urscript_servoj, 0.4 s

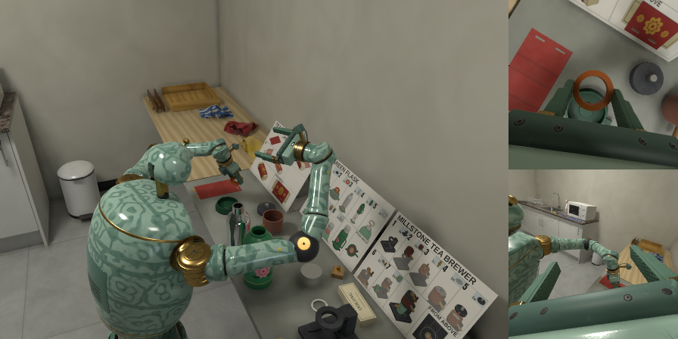R joints 115 37 -56 78 -47 87 -95, 509 -83 1267, -28 96 -7, 88 29 39, 110. L joints 100 53 -74 106 -145 104 22, 622 276 895, 43 3 -90, 7 -100 0, 59. Torso joints 171. Base. Camera -289 -1048 1908, 52 68 -51, 80 -60 1
servoj([2.0068, 0.6492, -0.9778, 1.3658, -0.8199, 1.5133, -1.6533]) # right
rq_move(0) # right
servoj([1.7375, 0.9236, -1.2888, 1.8418, -2.5371, 1.8192, 0.3755]) # left
rq_move(118) # left
set_torso([0.171])
set_base([0.000, 0.000, 0.0000])

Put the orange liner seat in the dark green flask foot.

servoj([2.0073, 0.6496, -0.9779, 1.3663, -0.8201, 1.5128, -1.6524]) # right
servoj([1.5861, 1.0249, -1.3054, 2.0894, -2.6161, 1.7629, 0.5578]) # left
rq_move(132) # left
